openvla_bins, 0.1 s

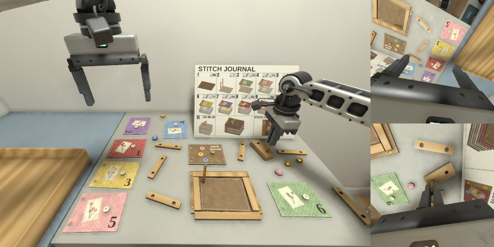R 302 61 563, 0 81 58, -2 -58 81, 7. L -144 -58 350, 0 81 58, -99 10 -14, 110. Base. Head -10 36. Camera 453, 0 -81 -58

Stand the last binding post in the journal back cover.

123 119 117 128 115 120 0 128 128 128 128 128 128 255 128 128 128 128 128
